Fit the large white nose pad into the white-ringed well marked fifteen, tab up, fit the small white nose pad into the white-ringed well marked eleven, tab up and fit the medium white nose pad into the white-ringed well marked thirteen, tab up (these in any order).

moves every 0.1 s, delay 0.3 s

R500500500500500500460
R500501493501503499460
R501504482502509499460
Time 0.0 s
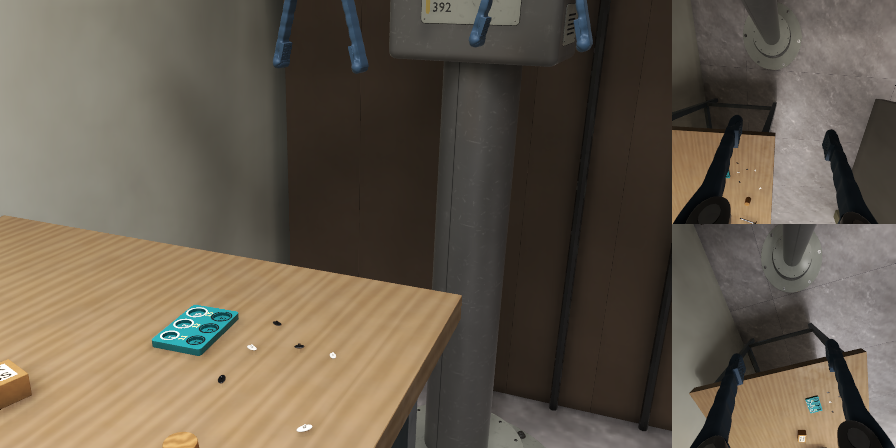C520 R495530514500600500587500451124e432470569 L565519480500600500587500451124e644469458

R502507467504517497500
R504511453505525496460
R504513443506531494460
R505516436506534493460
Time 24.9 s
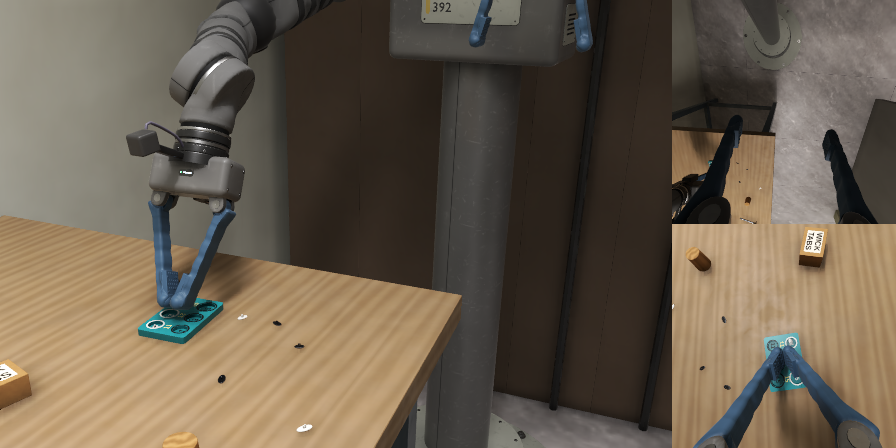C520 R456585422484590458407500536000e466513532 L565519480500600500587500451124e644469458

R529503501502525499500e529488479
R526503501502525499500
R520504501502521499500
R515504501502516499500
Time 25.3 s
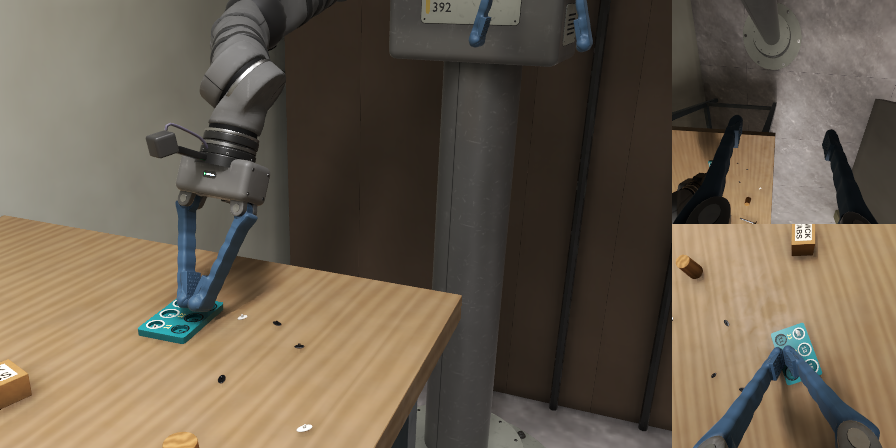C520 R463585422477591465417501556000e472511527 L565519480500600500587500451124e644469458

R510503501501509500500e517495491
R506503500e509495495
R503504500
R502507500
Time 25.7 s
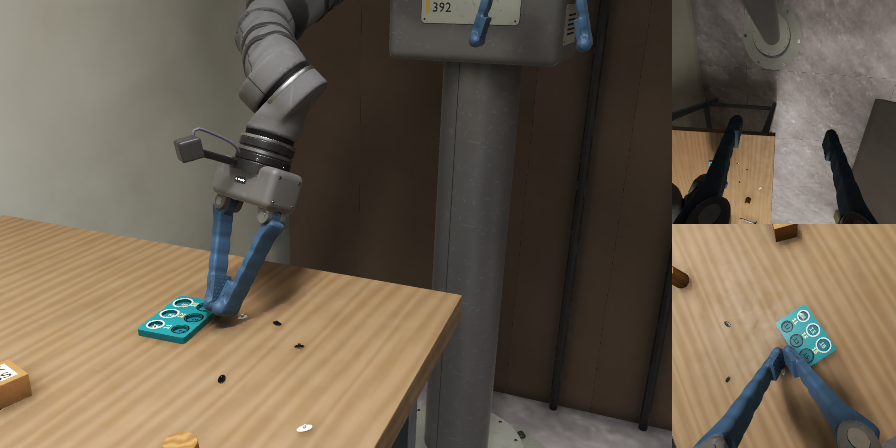C520 R469587423471591472430500572000e480509522 L565519480500600500587500451124e644469458

R501507500
R501507501
R503504502501500499500
R506503505502500498500
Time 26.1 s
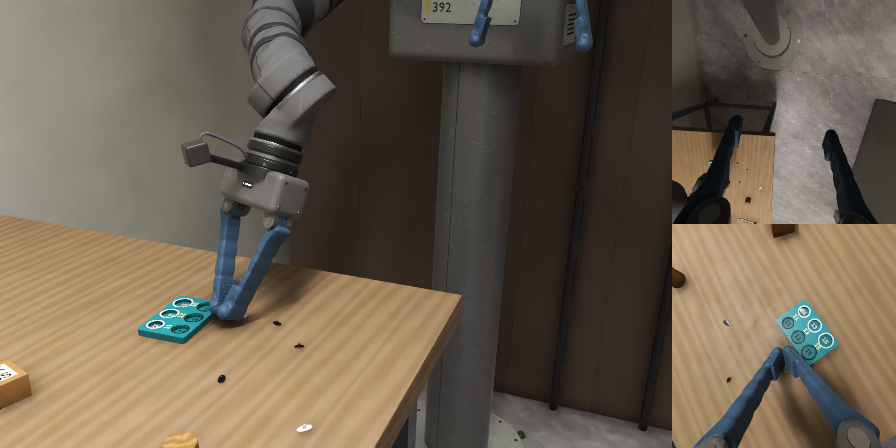C520 R470588422470591472431500572000e482509522 L565519480500600500587500451124e644469458

R510502509503500496500
R513502513505500495500
R515502515506500494500
R516502515506500494500
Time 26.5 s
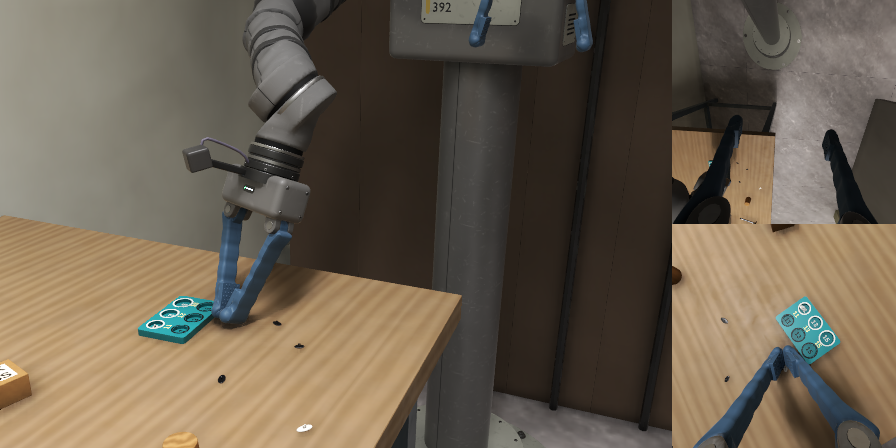C520 R471589424472592473431500572000e481509522 L565519480500600500587500451124e644469458

R514502513505500494500
R512502511505500495500
R507499507504500496500
R504497504505500496520
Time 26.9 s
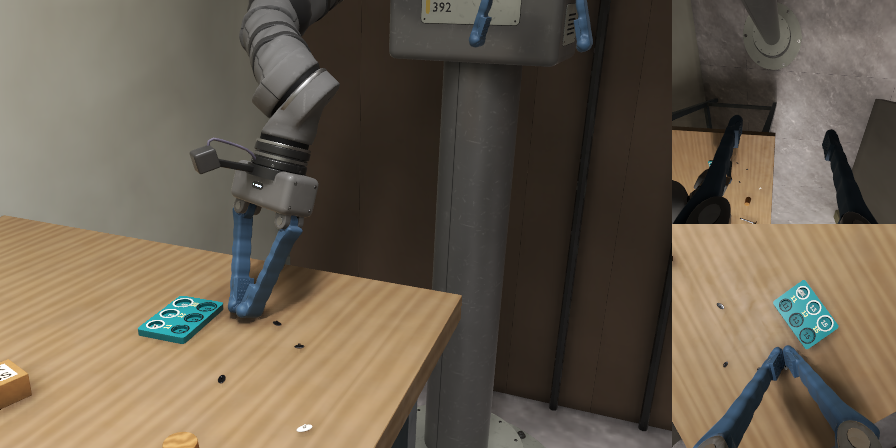C520 R475589428478595479431500572000e479509523 L565519480500600500587500451124e644469458

R504493504505501495500
R504490505505502494500
R505492505504502495500
R504495504504501496500
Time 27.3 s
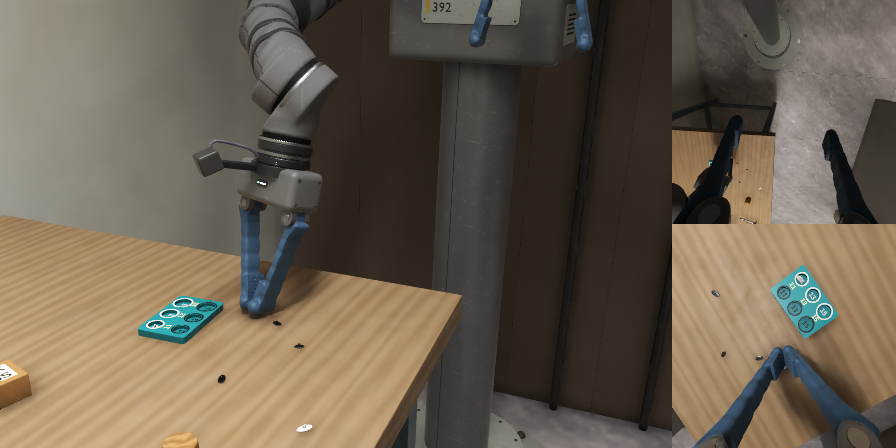C520 R478589430482597483431500572000e481508522 L565519480500600500587500451124e644469458

R503498503
hold
hold
R500500500
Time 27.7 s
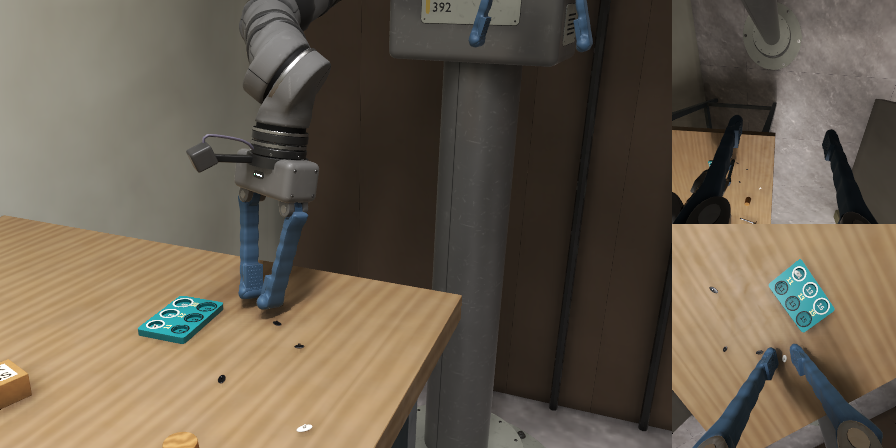C520 R479587431487598488432500573020e482506521 L565519480500600500587500451124e644469458

hold
hold
hold
R500501500499506500492
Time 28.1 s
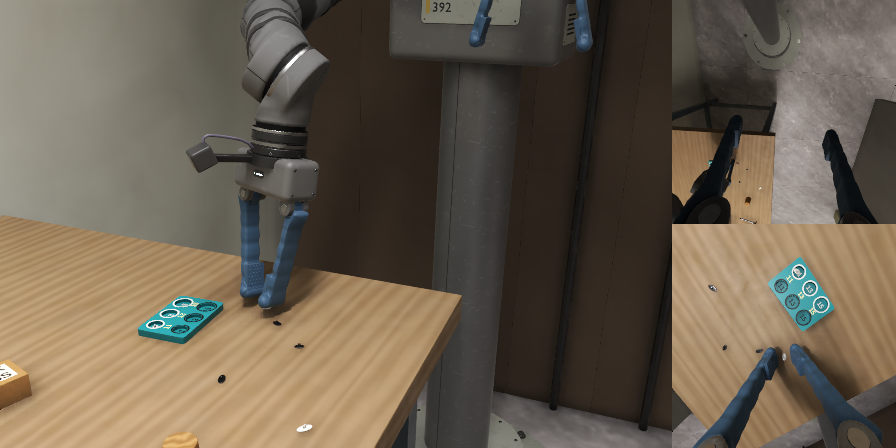C520 R479587431487598488432500573020e482506521 L565519480500600500587500451124e644469458

R500502500499511501500
R500503501499516501500
R500504501499516501500
R500505500499512501500
R500506500500507501500
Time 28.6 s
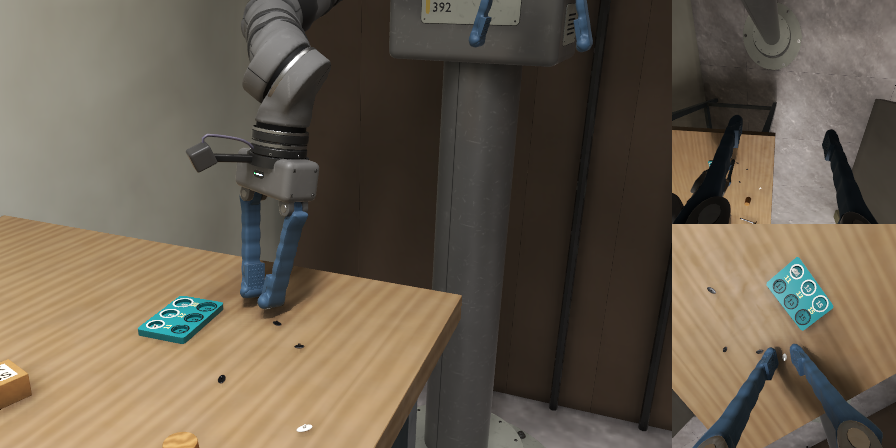C520 R479587431486598489437500578020e483506520 L565519480500600500587500451124e644469458

R501506500
R500506500
hold
hold
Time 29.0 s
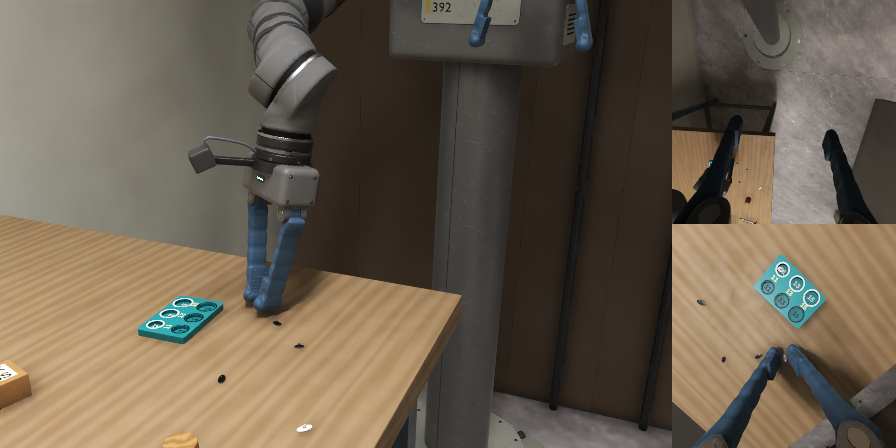C520 R479589432484598490448500585012e486507520 L565519480500600500587500451124e644469458

hold
hold
R500504500
R500506500500500500494
